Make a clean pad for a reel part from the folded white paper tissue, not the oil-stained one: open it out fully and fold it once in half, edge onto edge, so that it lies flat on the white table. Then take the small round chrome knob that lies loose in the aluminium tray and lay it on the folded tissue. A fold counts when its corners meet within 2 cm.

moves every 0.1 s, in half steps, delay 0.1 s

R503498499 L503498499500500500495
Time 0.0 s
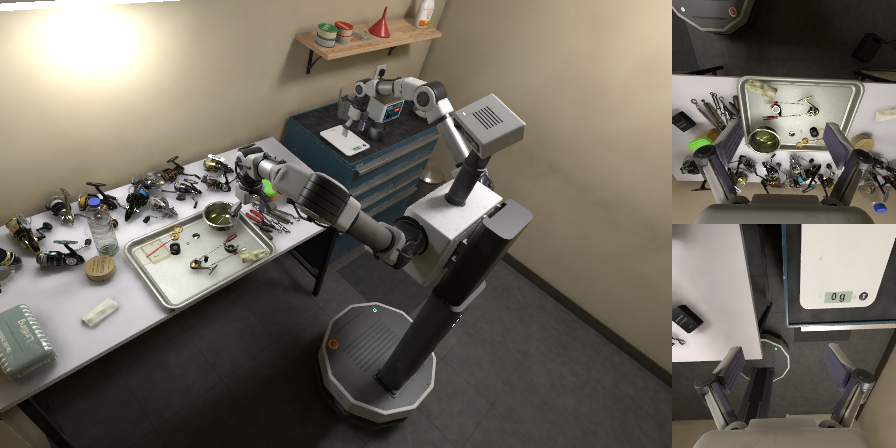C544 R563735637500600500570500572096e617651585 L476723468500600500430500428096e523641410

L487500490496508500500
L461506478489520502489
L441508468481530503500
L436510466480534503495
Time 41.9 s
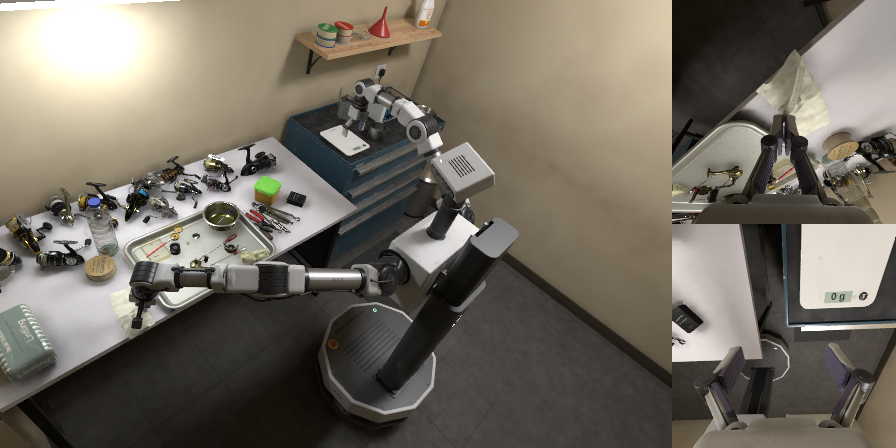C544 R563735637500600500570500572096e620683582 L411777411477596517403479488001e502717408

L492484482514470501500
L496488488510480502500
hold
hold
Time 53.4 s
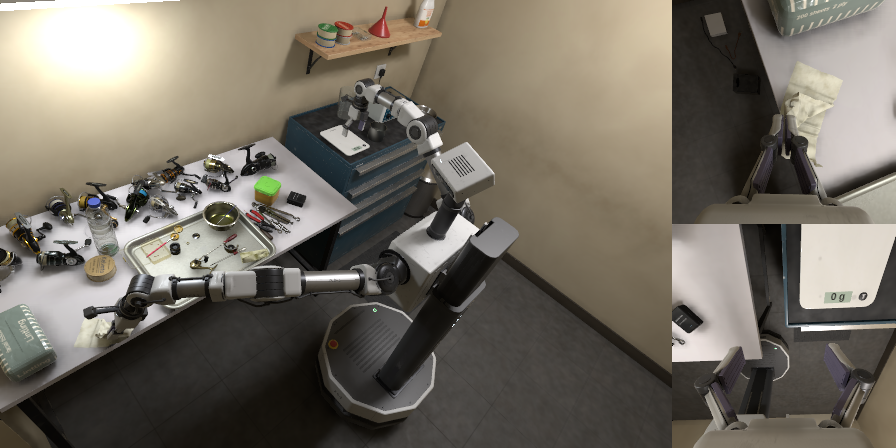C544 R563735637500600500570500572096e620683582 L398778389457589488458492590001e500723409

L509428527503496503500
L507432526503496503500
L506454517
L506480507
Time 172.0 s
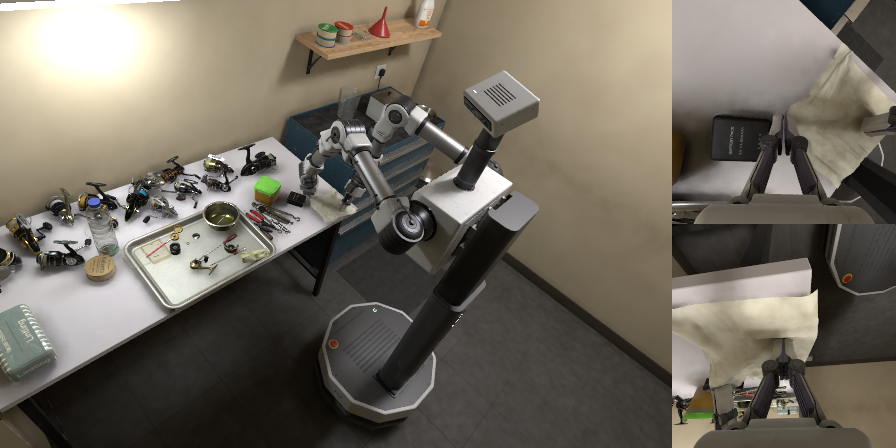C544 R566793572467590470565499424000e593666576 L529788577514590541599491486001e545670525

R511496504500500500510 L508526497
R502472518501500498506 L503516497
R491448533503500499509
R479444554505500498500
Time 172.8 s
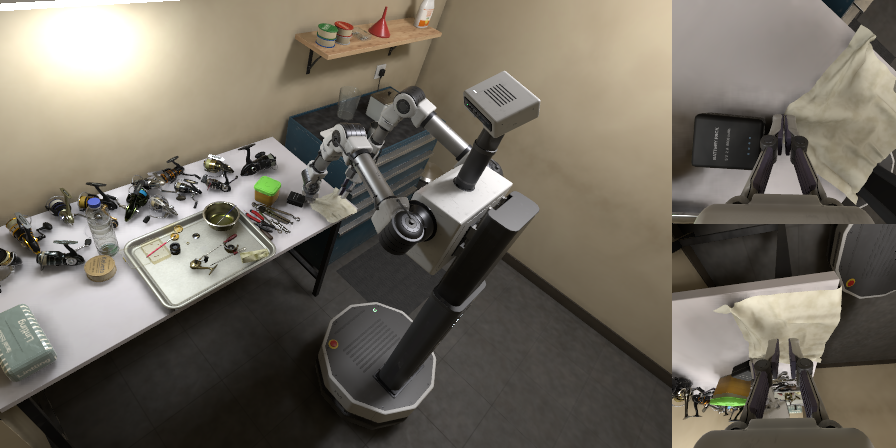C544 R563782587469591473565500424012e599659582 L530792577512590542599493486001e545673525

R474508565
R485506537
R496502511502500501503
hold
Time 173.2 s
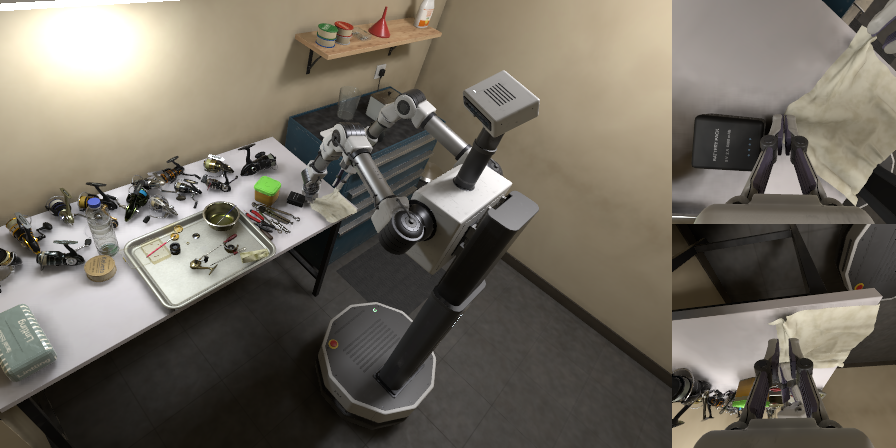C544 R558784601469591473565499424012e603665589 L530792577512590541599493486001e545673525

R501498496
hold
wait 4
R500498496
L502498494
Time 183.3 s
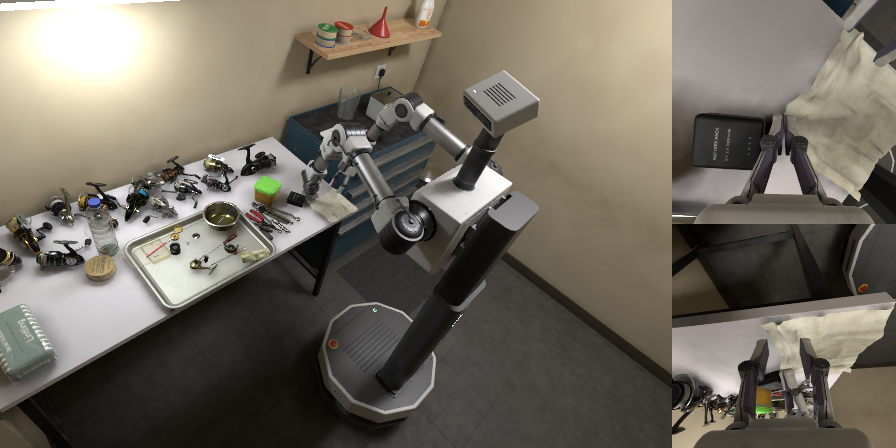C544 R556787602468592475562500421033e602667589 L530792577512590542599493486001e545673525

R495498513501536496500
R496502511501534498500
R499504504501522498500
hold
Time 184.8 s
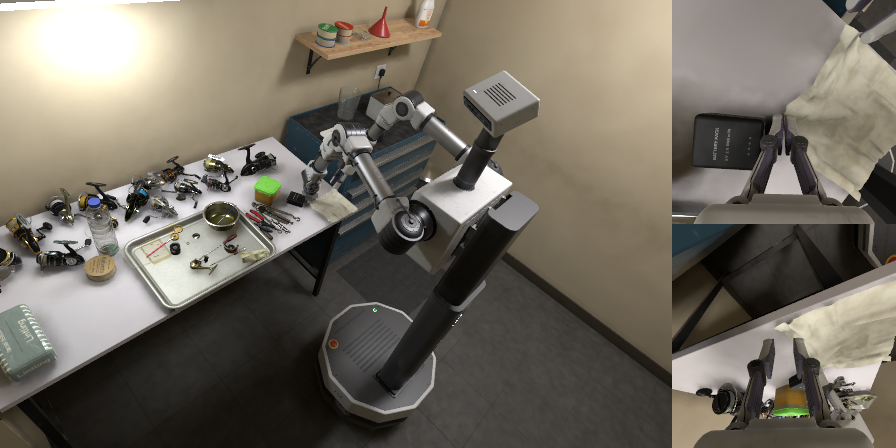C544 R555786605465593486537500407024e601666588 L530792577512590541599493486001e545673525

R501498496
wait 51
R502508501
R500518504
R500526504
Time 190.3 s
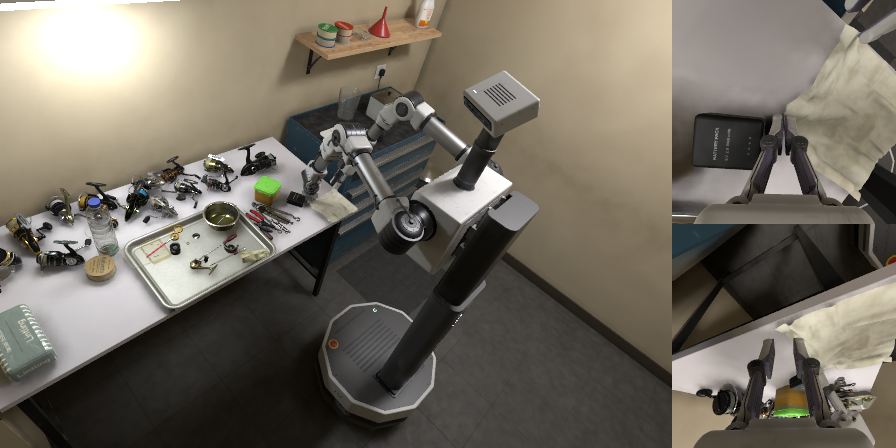C544 R555787606465593486537500407024e601666588 L530792577512590542599493486001e545673525

R500524500
R501520496
R501512498
hold
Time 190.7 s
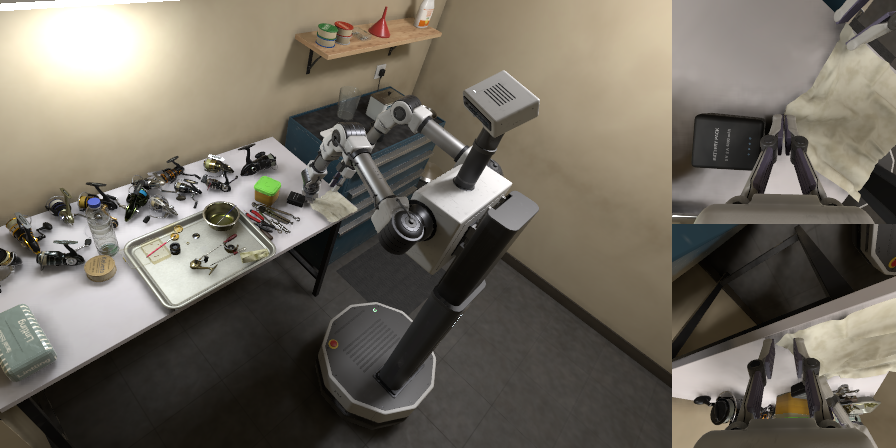C544 R555792606465593486537500407024e601671589 L530792577512590541599493486001e545673525

R503502497
R503500497502500501497
R503500497502500501491
R501500496
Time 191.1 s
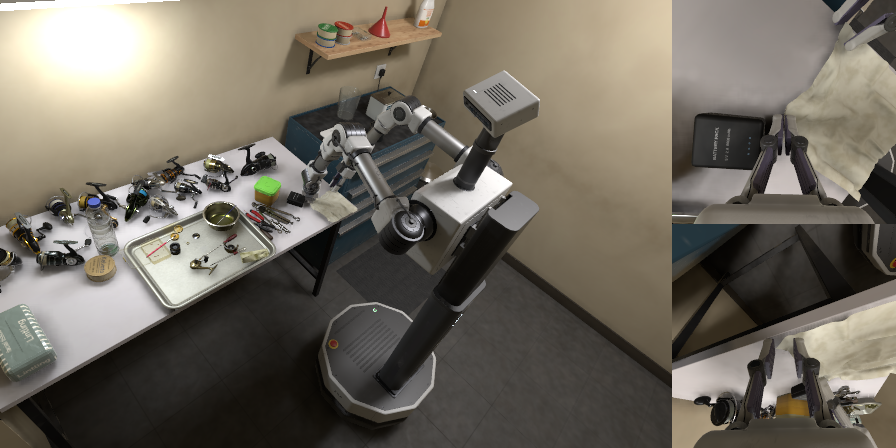C544 R555793607465593486537500407020e601672589 L530792577512590542599493486001e545673525

hold
hold
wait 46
R501500498500500500492
hold
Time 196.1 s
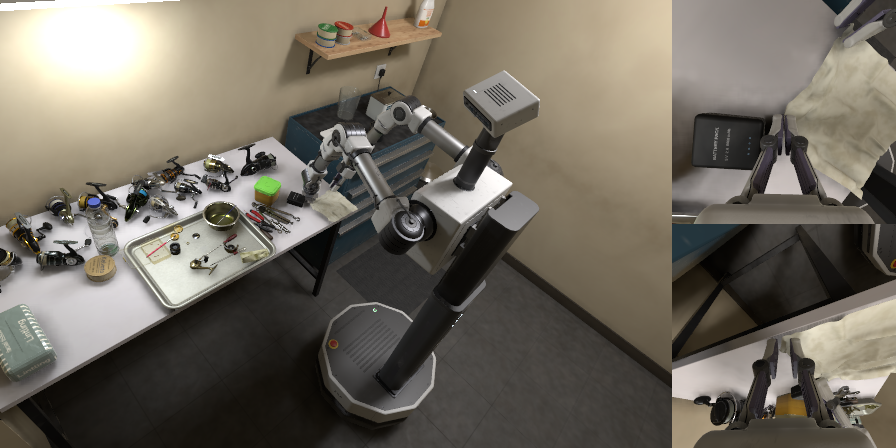C544 R555793607465593486537500407015e601672589 L530792577512590542599493486001e545673525

hold
hold
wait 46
R501498496500500500495
hold
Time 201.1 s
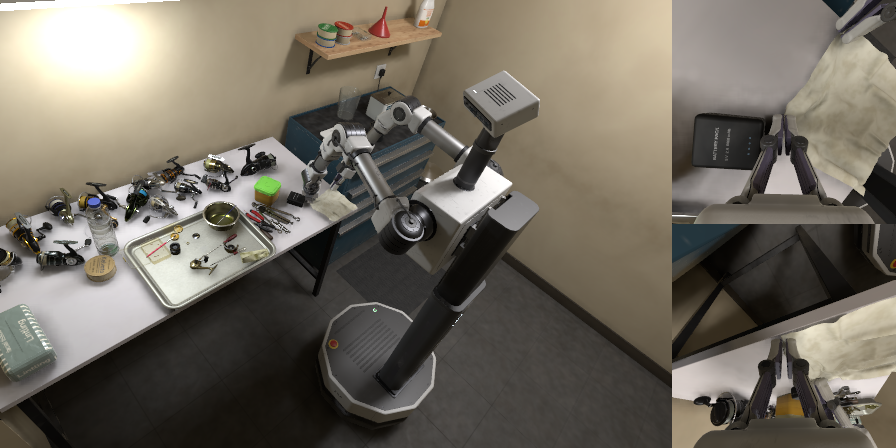C544 R555793607465593486537500407005e601672589 L530792577512590542599493486001e545673525

hold
hold
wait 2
R501492496
R501486498
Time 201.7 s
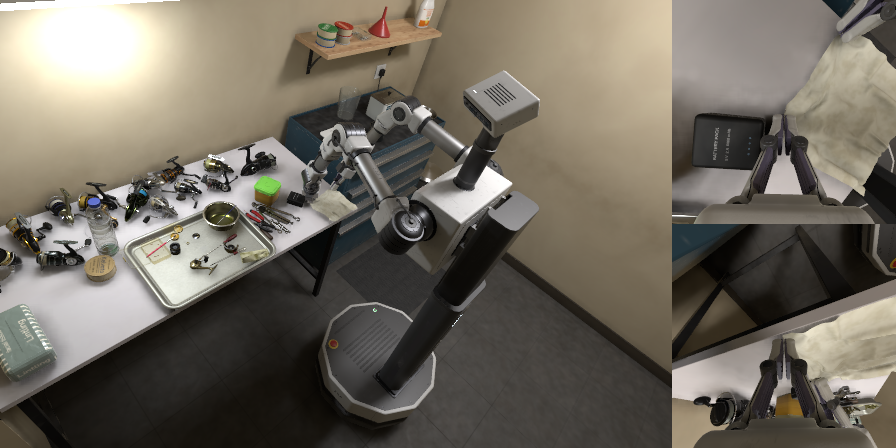C544 R555793607465593486537500407002e601672589 L530792577512590541599493486001e545673525

R501484498
hold
hold
hold
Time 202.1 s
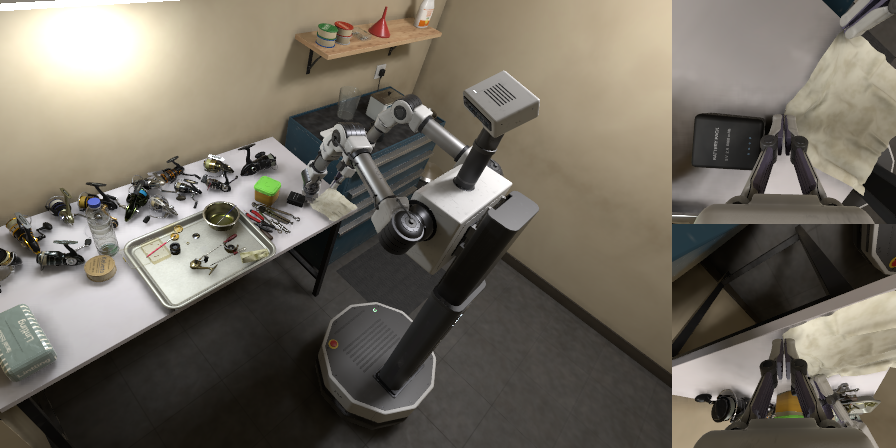C544 R555791607465593486537500407002e601670589 L530792577512590542599493486001e545673525

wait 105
R494496498497500501500 L500480496501500498500
R488494497496500500500 L498462495500502496500
R483494500494500498500 L491454496500502496500
R479492498 L486462499500504496500
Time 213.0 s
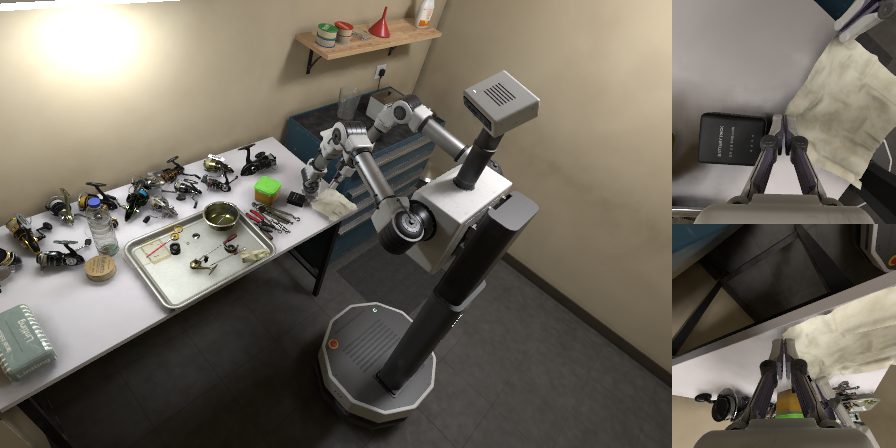C544 R553790607465592485537498407002e601671589 L529789577513590542599492486001e545670524

R477488499494498498500 L476472501502504494500
R475484499 L470480501504506495500
R483480495497494503500 L475486497506512500500
R496474488500490506500 L488484491511518504500
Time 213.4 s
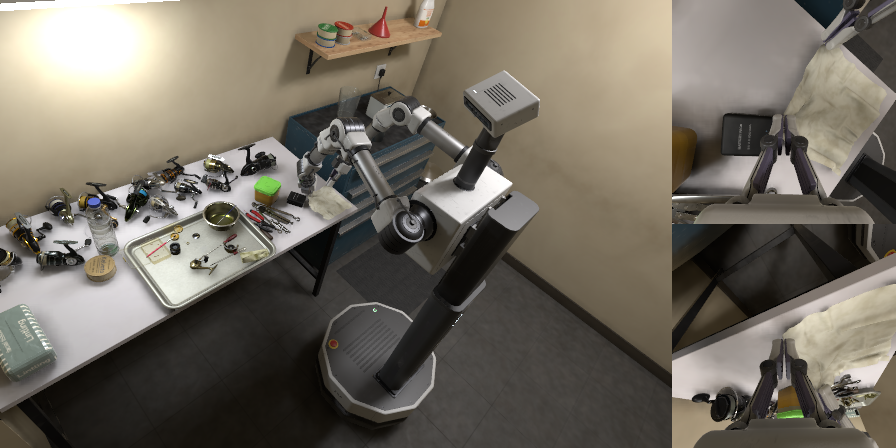C544 R549788607467592481538495408002e600672588 L525783577517589542598489483001e542667522

R512468481502486511500 L507482483519522507500
R521466478505484515500 L518478477522526511500
R527470476507480516500 L523480475521530512500
R528474477509478516500 L523484475521532512500
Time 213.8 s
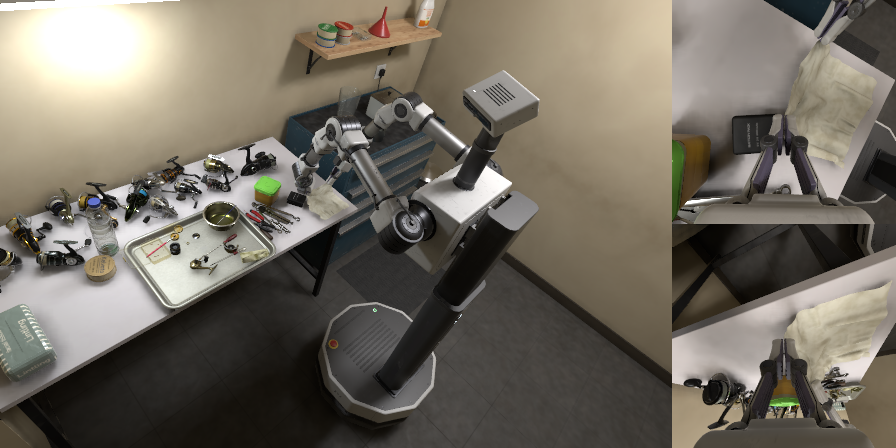C544 R550782604461590480547500412002e601664587 L525779574520585550594498466001e539663519

R527478474509476516500 L523488475521532512500
R527480474510476519500 L522488476521532512500
R528484472511476517500 L525490475518534514500
R530488473512476518500 L525494473516534513500
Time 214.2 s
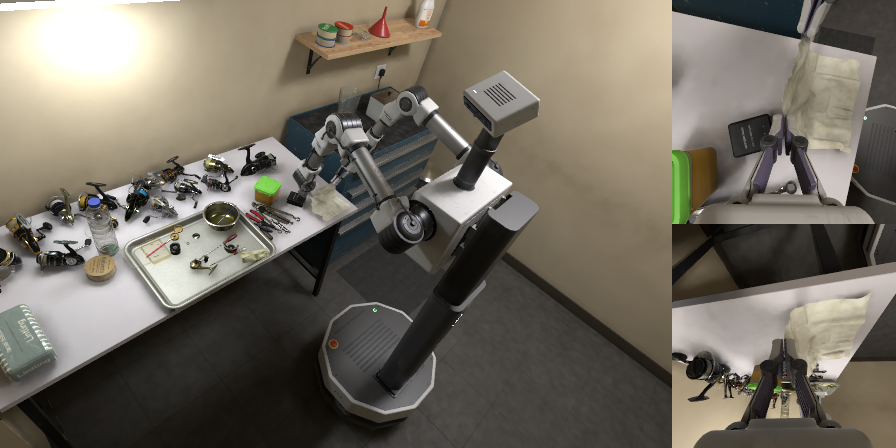C544 R554778600455587479558510420002e603659588 L529777570523580556585510449001e538661518

R531492471513474516500 L526498472516534515500
R531494471515474517500 L525500473516534515500
R531500469515474517500 L525504473515534517500
R531504471517476517500 L525506473514534518500
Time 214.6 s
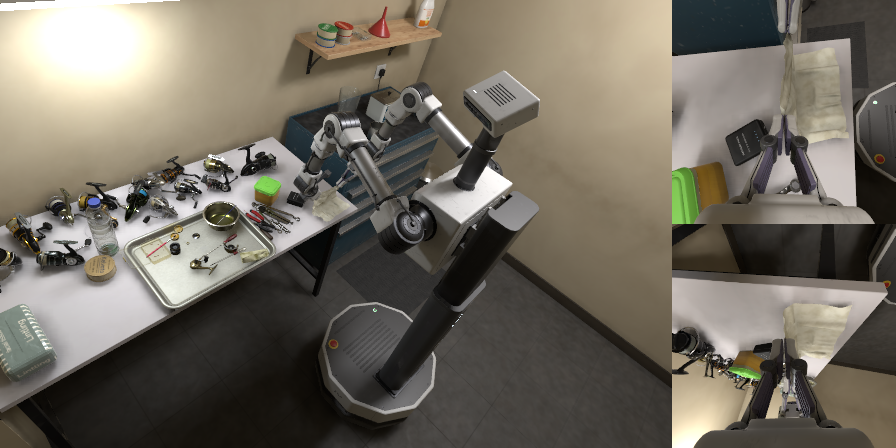C544 R560777595449583478569525432002e606656589 L533777565529576558570525433001e537660517

R531510471517476517500 L525510473516532519500
R528514472519476516500 L525514473516530519500
R526520472519476516500 L525520475517530522500
R525524473521480517500 L522522476517528522500
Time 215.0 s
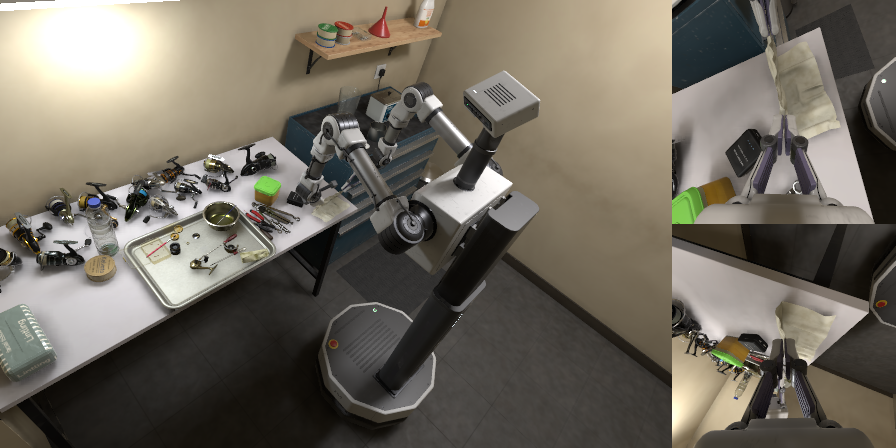C544 R567779589442579480575542450002e606659591 L539779560532573560547542423001e535663517

R521522478518484515500 L519520479514522518500
R517516483513490511500 L515514484510516513500
R510508491508494507500 L510508491506510507500
L504502495503504503500
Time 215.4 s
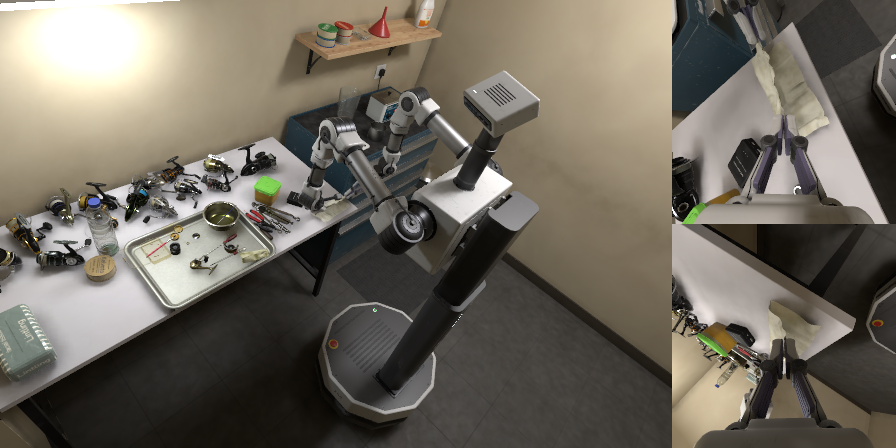C544 R570783585437575482575553461002e606663592 L542783557532572562531553421001e534666517

hold
L501498498
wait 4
R500498500 L502500501
hold
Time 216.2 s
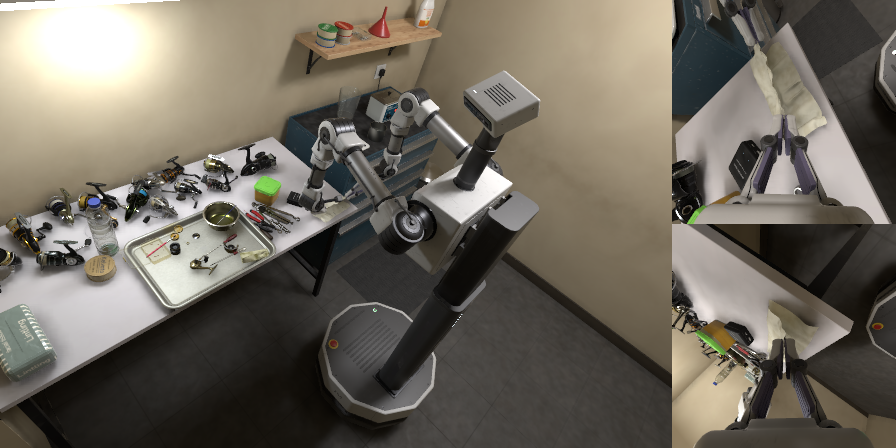C544 R571783585436575482575555463002e606664593 L542783556533571562529555422001e534666517

hold
hold
R505506493505496504500 L506504490505502504500
R507512492508492507500 L513508484510504508500
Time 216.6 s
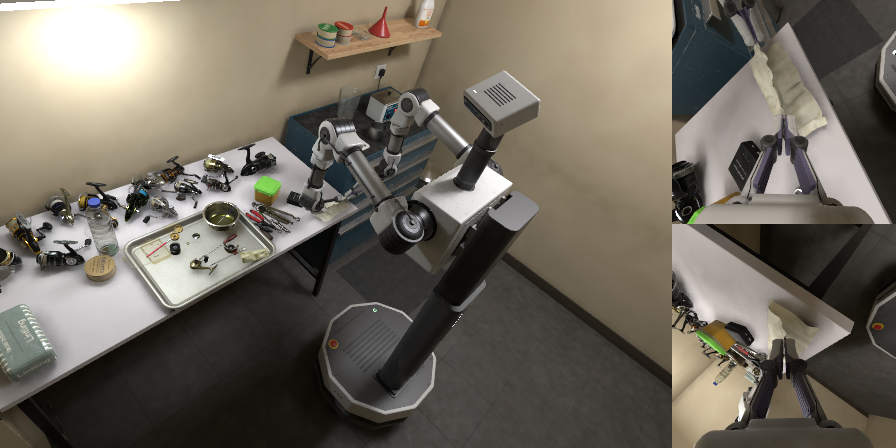C544 R570783585436575482575555463002e606664593 L542783557532571562529555422001e534667517

R510516491510488513500 L517514479512504509500
R510518491510488513500 L516514481513506510500
R510520491509488514500 L515518482513504510500
R507522492509490514500 L513518484512504509500
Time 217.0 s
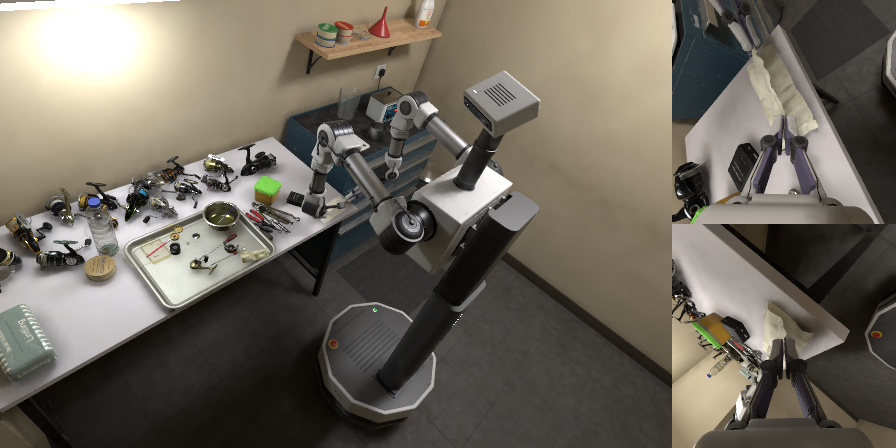C544 R572786584432571482573562471002e607669595 L545786553531569566524562425001e533670517

R505518493508492512500 L510516487510502508500
R505512493507494509500 L508510490507502505500
R504506495 L505506493505500504500
hold
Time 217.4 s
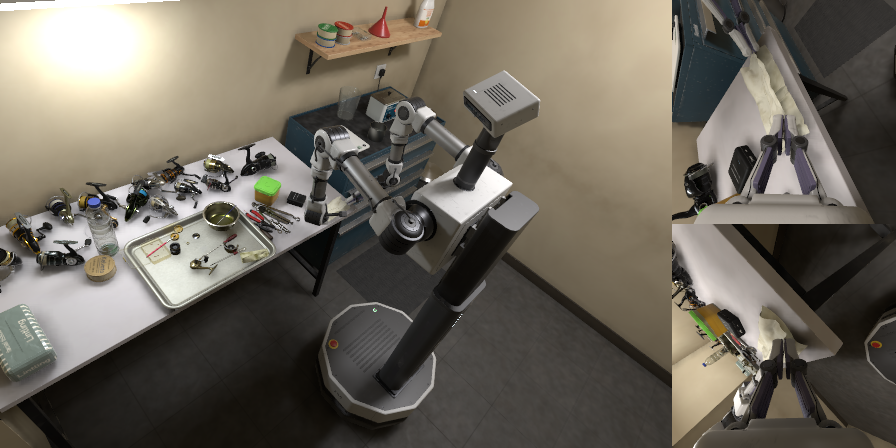C544 R573790583428567482569569479002e608676598 L547789551528566570519568429001e532675518

L501498498500500500500
hold
hold
hold
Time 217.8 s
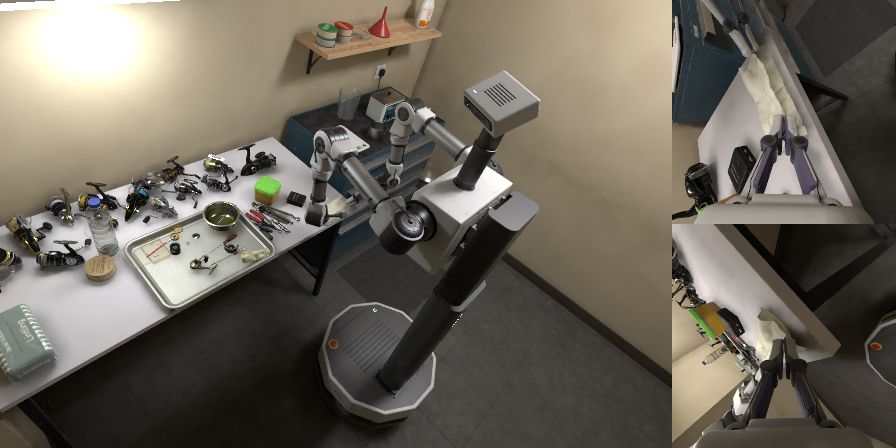C544 R573791583427566482569570480002e608676598 L547790551528565570518568429001e532676518

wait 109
R500500494 L502506494
R500502489500500500510 L503512493500500500510
R499502491500500500507 L502508494502500501507
R498498495500500500507 L501500498502500501506
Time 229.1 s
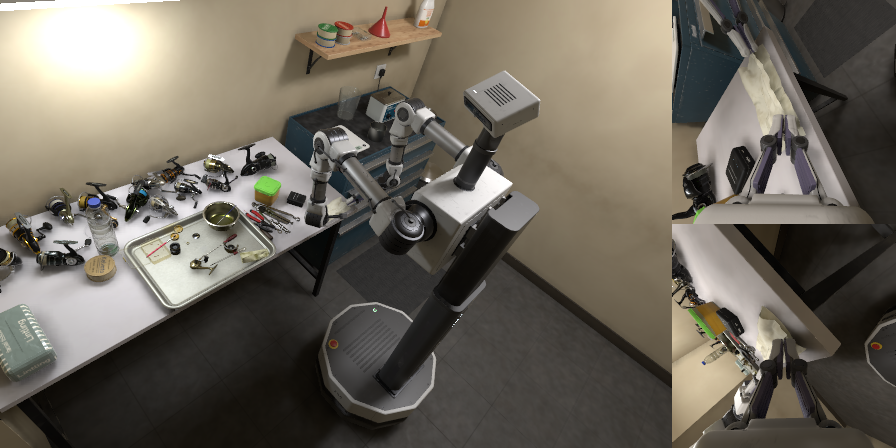C544 R573791582427566482569570480005e607677597 L547791550528565570519568429006e531677517

R496494499 L499494502
R497492501 L499492502
R504488501 L497488497
R512484503 L496486488
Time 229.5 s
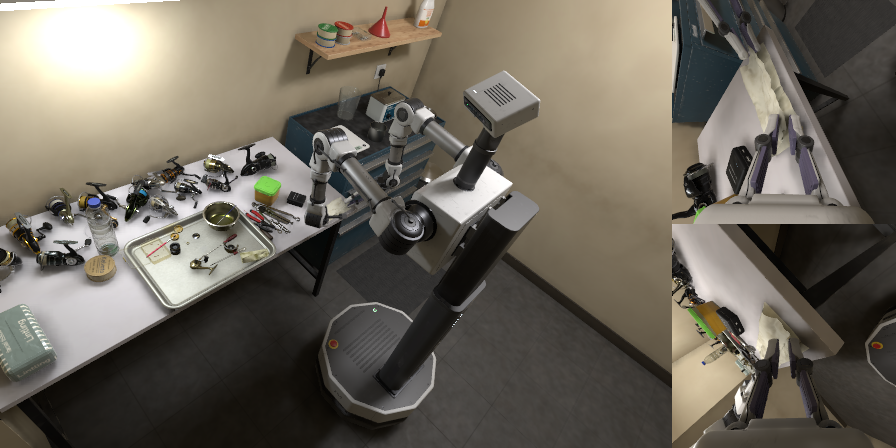C544 R572791582428566482569570480012e607676597 L547790551528565571518569430012e531677517

R520480504 L493480480
R526476504 L491474473
R532468506 L491468468
R532460506 L491462468
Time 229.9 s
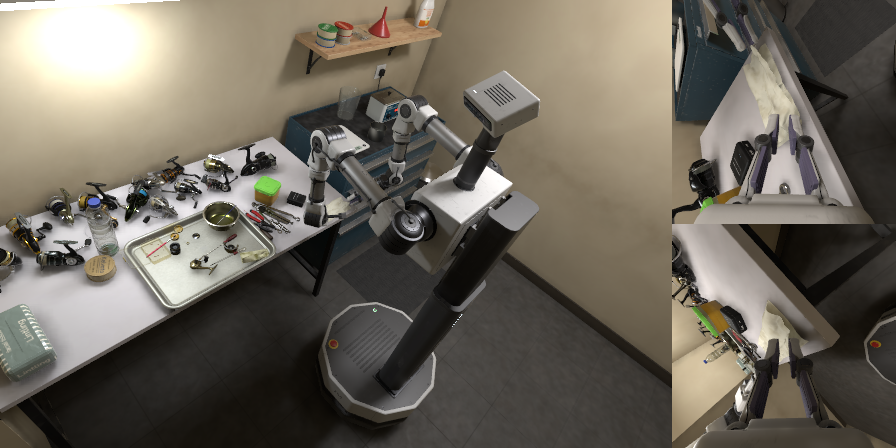C544 R576786583427566482569570480012e612671601 L545786547528565571518569430012e528672514

R528456505 L491458473
R521456502 L493456480
R511472500 L496472488
R504488500
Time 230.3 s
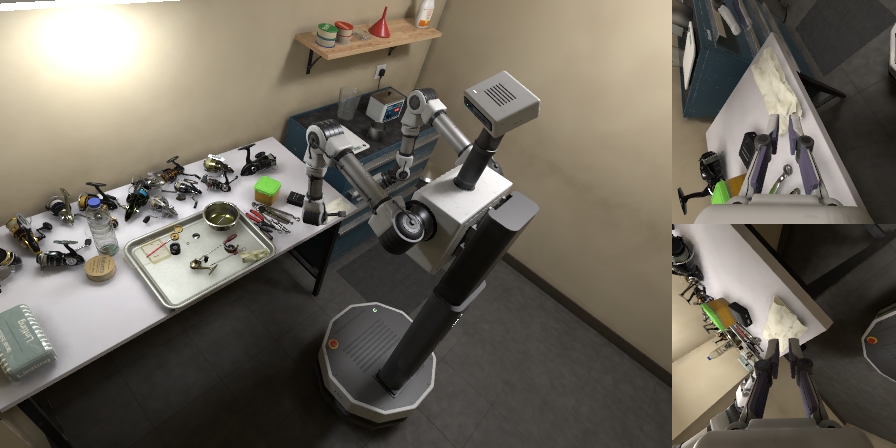C544 R581779584427566482569570480012e618665604 L543779542528565571518569430012e525666510

hold
hold
hold
R504512523500510489503
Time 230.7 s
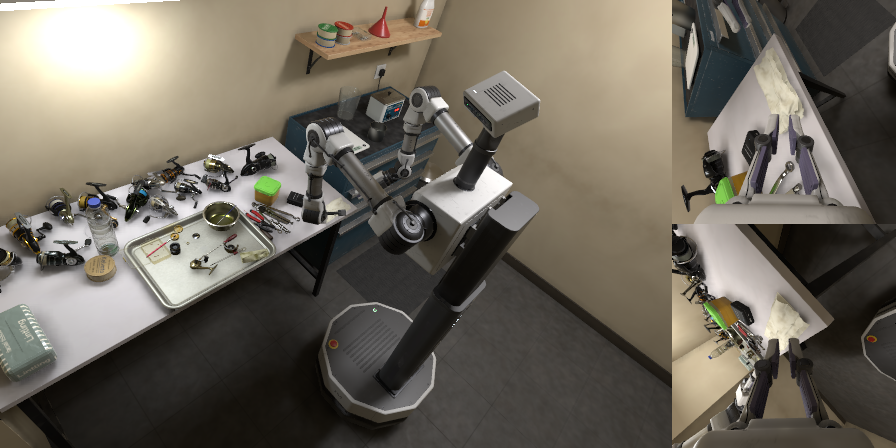C544 R581778584428566482569570480012e619664604 L543778542528565571518569430012e525664509

R506526550498520478496
R505534564498526471500 L501498498
R503538563496528471493
R491550550496526471500
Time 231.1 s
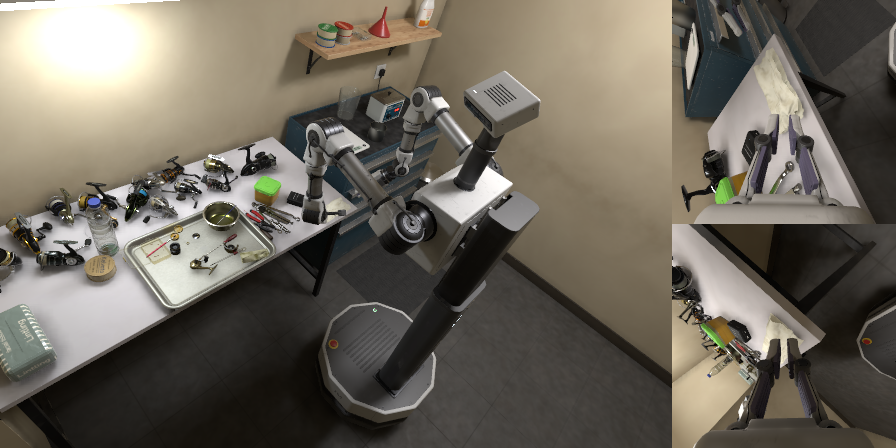C544 R582782592434574488574561471006e619663604 L543778542528565571518569430012e525664509

R480564540496524473495
R469574529496524473500
R467576524497524475500
R470566516498520478500
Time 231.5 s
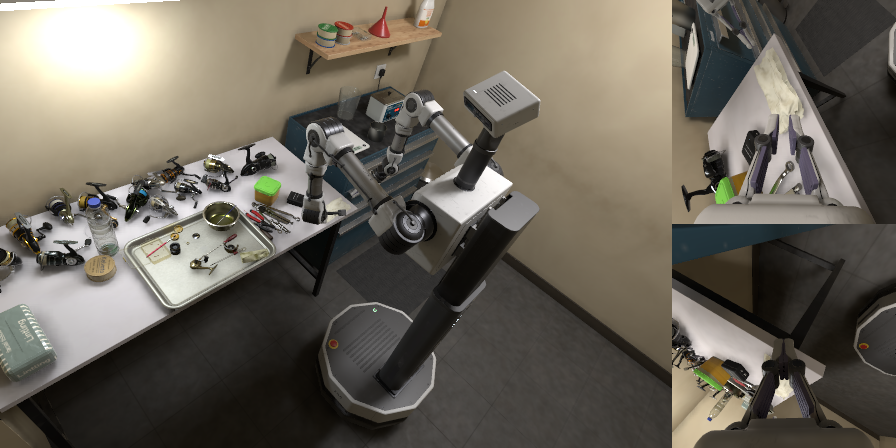C544 R579794601448585495578545457000e613669601 L543778542528565571518569430012e525664509

R478550513498514482500
R487526506499508491500
R497508503
R501500498500502500500
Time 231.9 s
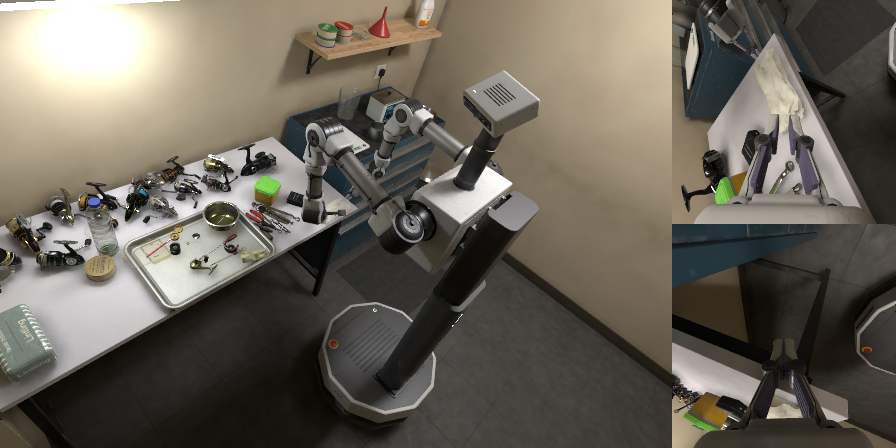C544 R574805604458591498578535447000e606678596 L543778542528565571518569430012e525664509

hold
hold
hold
R504474495499502497500
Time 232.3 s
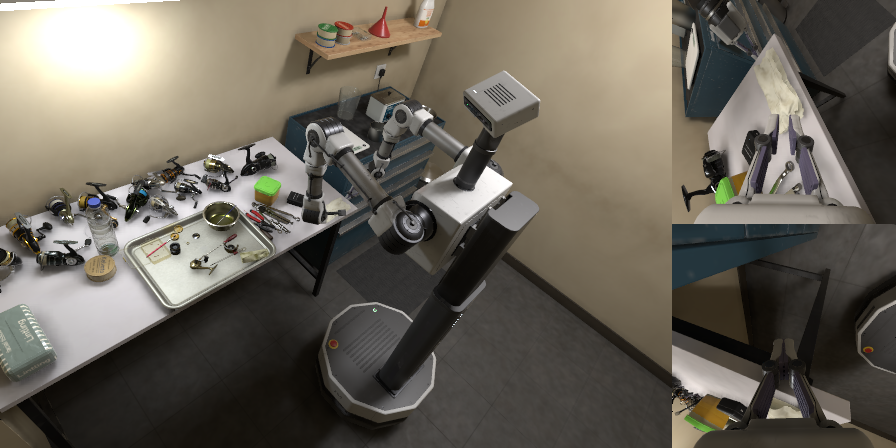C544 R574805604458591498577534447000e606678596 L543778542528565571518569430012e525664509

R507450492496504494500
R510434491494506493500
R509436488492508493500
R504444484490510494500
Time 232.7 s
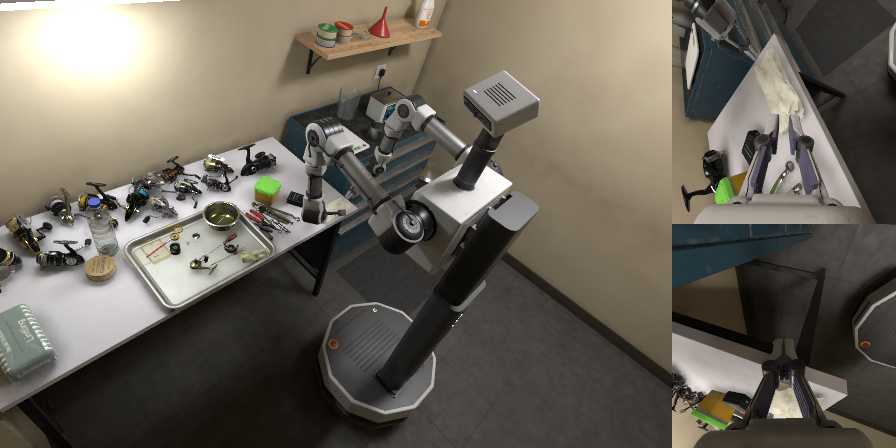C544 R575796603462592497577530444000e606667594 L543778542528565571518569430012e525664509

R497454475488510493500
R487476463488510493500
R481494456488510493500
R485502466
